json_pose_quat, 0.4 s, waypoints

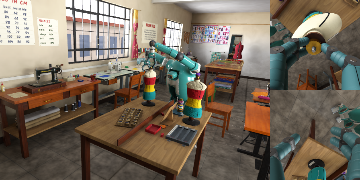R 295 -331 1072, 1 0 -100, -86 51 -1, 59, tips 0 -39 146, 12 38 146, -12 38 147. L 545 58 1208, 0 1 -100, 94 -34 0, 22, tips 0 19 145, 12 -18 146, -12 -21 146. Base. Camera 1797 1561 1492, -55 -79 -27, -82 56 5
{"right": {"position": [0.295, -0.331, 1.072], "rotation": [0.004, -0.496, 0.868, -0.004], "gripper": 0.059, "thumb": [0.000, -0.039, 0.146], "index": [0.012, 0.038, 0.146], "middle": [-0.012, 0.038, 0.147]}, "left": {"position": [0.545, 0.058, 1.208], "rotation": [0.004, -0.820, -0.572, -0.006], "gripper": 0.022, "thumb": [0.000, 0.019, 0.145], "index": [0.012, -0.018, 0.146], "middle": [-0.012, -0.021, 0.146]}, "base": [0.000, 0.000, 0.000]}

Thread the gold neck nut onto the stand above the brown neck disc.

{"right": {"gripper": 0.060}, "left": {"position": [0.544, 0.057, 1.208], "rotation": [0.003, -0.850, -0.527, -0.006], "gripper": 0.026, "thumb": [0.000, 0.022, 0.145], "index": [0.012, -0.021, 0.146], "middle": [-0.012, -0.023, 0.146]}}
